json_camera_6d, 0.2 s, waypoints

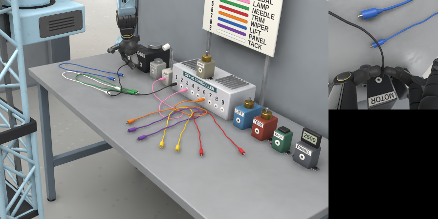R -173 -221 2234, -2 66 75, -61 -61 52, 5, tips 0 -17 157, 30 126 156, 0 11 159, -30 122 159. Camera 866, 4 -89 -45
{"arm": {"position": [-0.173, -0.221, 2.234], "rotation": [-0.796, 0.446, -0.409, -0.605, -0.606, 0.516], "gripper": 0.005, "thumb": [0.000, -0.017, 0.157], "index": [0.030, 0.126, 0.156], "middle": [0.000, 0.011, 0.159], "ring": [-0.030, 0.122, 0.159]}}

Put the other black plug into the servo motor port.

{"arm": {"position": [-0.167, -0.217, 2.241], "rotation": [-0.793, 0.455, -0.405, -0.609, -0.599, 0.520], "gripper": 0.000, "thumb": [0.000, -0.003, 0.149], "index": [0.030, 0.126, 0.156], "middle": [0.000, -0.012, 0.145], "ring": [-0.030, 0.127, 0.154]}}
